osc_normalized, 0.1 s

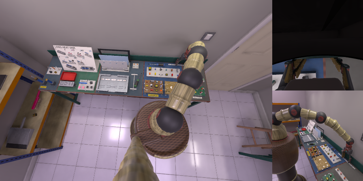R 601 -542 4, 6 -2 -100, -34 -94 0, 87. Base. Camera 34 168 1051, 34 -9 -93, -27 -96 0

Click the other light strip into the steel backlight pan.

[0.000, 0.000, 0.000, 0.000, 0.000, 0.000, -0.12, 0.000, 0.000, 0.000]
